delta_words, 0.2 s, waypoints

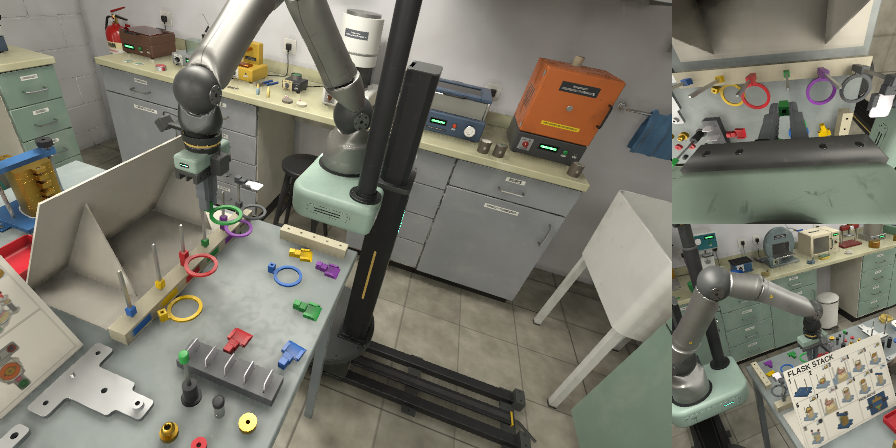R -207 421 612, 1 100 0, 31 0 95, 13. Base. Camera 591, 8 58 81, 99 -14 0

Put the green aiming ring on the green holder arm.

R left 15 up 3 away 11 tipaway 0 close 13 B500500500
